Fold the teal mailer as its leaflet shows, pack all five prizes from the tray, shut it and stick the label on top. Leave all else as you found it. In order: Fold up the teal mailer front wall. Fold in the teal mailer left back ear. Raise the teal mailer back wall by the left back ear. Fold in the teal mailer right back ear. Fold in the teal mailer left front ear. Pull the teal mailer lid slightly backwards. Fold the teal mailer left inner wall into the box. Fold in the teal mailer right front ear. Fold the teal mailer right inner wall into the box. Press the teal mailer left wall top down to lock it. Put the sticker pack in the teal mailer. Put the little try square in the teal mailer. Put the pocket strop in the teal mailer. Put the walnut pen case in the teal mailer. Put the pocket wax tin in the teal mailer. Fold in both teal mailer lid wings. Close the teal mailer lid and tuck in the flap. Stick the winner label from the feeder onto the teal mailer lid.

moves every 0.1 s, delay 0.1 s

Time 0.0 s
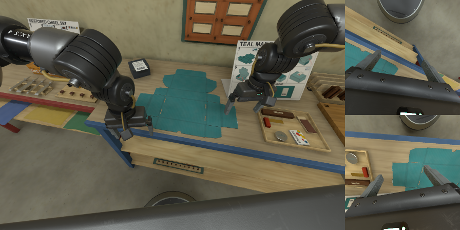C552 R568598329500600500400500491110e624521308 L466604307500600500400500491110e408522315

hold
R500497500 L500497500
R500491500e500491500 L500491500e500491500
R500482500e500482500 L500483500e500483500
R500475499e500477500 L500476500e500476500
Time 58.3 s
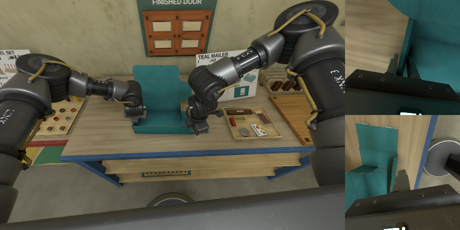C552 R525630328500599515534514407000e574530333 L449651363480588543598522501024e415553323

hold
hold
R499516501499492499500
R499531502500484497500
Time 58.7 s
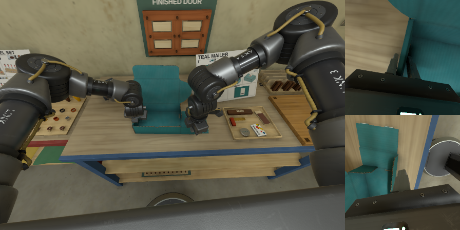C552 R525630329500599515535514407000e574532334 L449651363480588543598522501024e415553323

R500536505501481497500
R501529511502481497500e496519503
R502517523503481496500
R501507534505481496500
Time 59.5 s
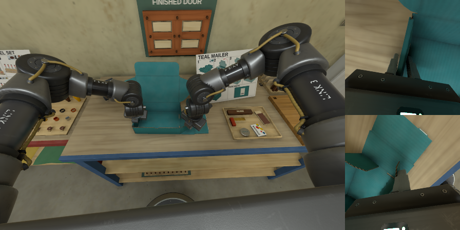C552 R524644343500598520577513437000e573541335 L449651363480588543598522501023e415553323

R477501519499480496500
R474501515498481496500
R472501510497482497500e472495499
R471501504495482497500e474498499
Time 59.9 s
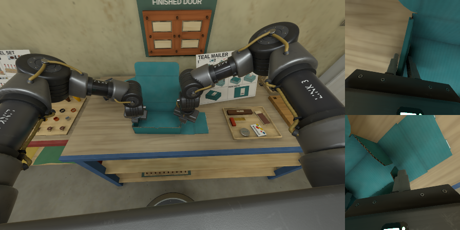C552 R516644351500598519592507461000e565541336 L449651363480588543598522501023e415553323

R473501499492482497500e475498498
R474501493490483498500
R475502485490484499500
R475501480491487500500
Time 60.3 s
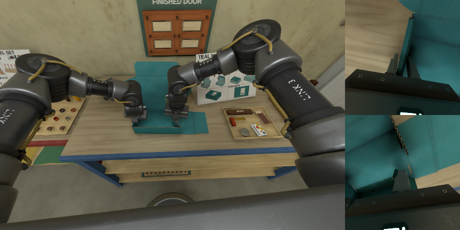C552 R504643349500600507599501489000e552539335 L449650363480588543598522501023e415553323

R481501480493492500500
R491500487498497500500
R508495508504500500500
R522487528509500500500
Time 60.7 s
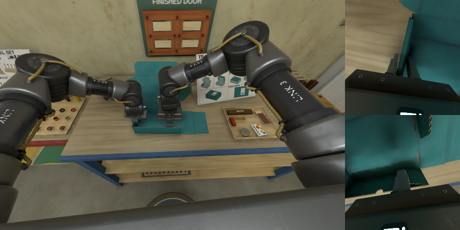C552 R498643342500600501600500499000e548540334 L449650363480588543598522501023e416553323

R529476531510500500500
R532471523509500500500
R537479517
R543492513501500499500e537488498
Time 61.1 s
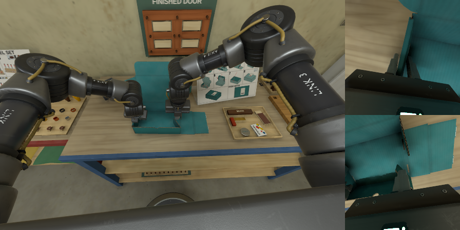C552 R509634352500599514600500499000e559531334 L449650363480588543598522500023e415553323

R547504511497500498500e536495498
R549509509496500498500
R549512509495501498500
R549513509495500498500e541515497
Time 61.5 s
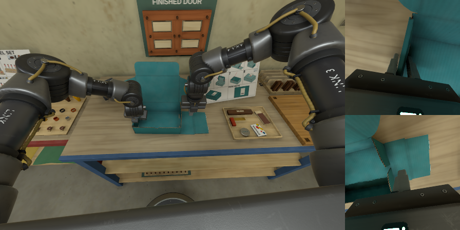C552 R528633356501599513600499499000e574529333 L449651363480588543598522500023e415553323

R547515509495499499500e539518496
R544518508495498499500e535520495
R537526506495496499500e525527497
R527531504495494499500
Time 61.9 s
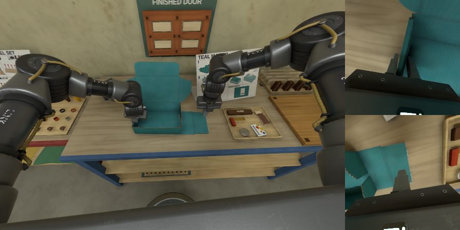C552 R548639358503600506600497500000e590536331 L449651363480588543598522500023e415553323

R515525503496495499500
R506513502498497499500
hold
R499502502
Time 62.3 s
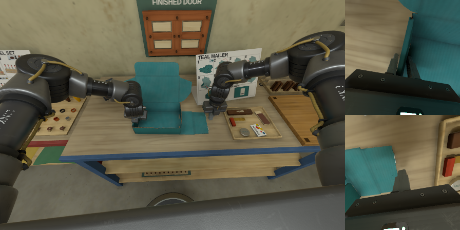C552 R556649359503600500600496507000e594544331 L449651363480588543598522500023e415553322

hold
hold
hold
R497510500
